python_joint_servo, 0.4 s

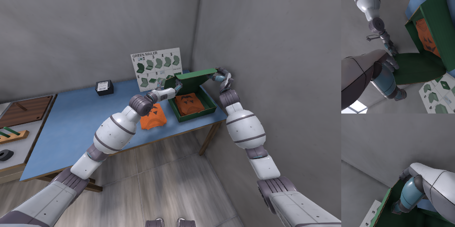R joints 40 28 -13 100 -9 -28 128, 883 -279 1051, 80 60 -2, 60 -80 -1, 84, tips 21 9 153, 30 111 155, 6 117 155. L joints 44 28 -34 113 31 -24 -83, 775 12 1039, 100 -7 -1, 7 100 0, 81, tips 21 -8 153, 30 -109 155, 6 -109 154. Torso joints 494. Base. Head 0 50. Camera 184 0 1456, 64 0 -77, 0 -100 0
right.servo_j([0.696, 0.481, -0.233, 1.740, -0.156, -0.482, 2.232])
right.gripper.move(0.084)
right.move_thumb(0.021, 0.009, 0.153)
right.move_index(0.030, 0.111, 0.155)
right.move_middle(0.006, 0.117, 0.155)
left.servo_j([0.763, 0.487, -0.594, 1.978, 0.548, -0.414, -1.454])
left.gripper.move(0.081)
left.move_thumb(0.021, -0.008, 0.153)
left.move_index(0.030, -0.109, 0.155)
left.move_middle(0.006, -0.109, 0.154)
torso.move(0.494)
base.move(0.000, 0.000, 0.000)
head.move(0.001, 0.874)

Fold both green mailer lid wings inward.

right.servo_j([0.707, 0.541, -0.275, 1.730, -0.097, -0.437, 2.248])
right.gripper.move(0.072)
right.move_thumb(0.022, 0.018, 0.153)
right.move_index(0.030, 0.103, 0.155)
right.move_middle(0.006, 0.110, 0.154)
left.servo_j([0.762, 0.487, -0.594, 1.977, 0.548, -0.412, -1.454])
left.gripper.move(0.080)
left.move_index(0.030, -0.108, 0.155)
